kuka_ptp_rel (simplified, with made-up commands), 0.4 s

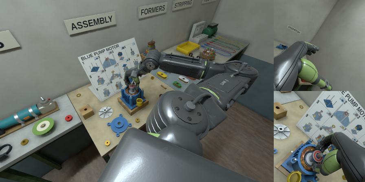R joints 103 123 -107 125 69 -53 21, 288 -508 971, 1 2 -100, 97 -23 1, 36, tips 14 18 124, 24 69 125, 6 69 125, -10 43 56, -22 42 50. L joints 12 109 28 136 43 -73 150, 432 334 1412, 95 -26 -16, -30 -91 -29, 96, tips 15 12 123, 21 -106 124, 4 -106 125, -13 -107 122, -28 -104 102. Torso joints 457. Base. Head -65 45. Camera 54 -74 1428, 30 -64 -71, -91 -43 0

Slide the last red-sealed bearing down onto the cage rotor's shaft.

R: PTP_REL {A1 -0.16, A2 -0.04, A3 0.60, A4 0.31, A5 -0.09, A6 -0.55, A7 0.21}
R: GRIP(35.6)
R: SET_thumb({thumb_x 0.4, thumb_y 2.4, thumb_z 0.0})
R: SET_index({index_x 0.0, index_y 1.1, index_z 0.0})
R: SET_middle({middle_x 0.0, middle_y 1.2, middle_z 0.0})
R: SET_ring({ring_x 0.3, ring_y -2.5, ring_z 7.4})
R: SET_little({little_x 0.4, little_y -1.9, little_z 6.9})
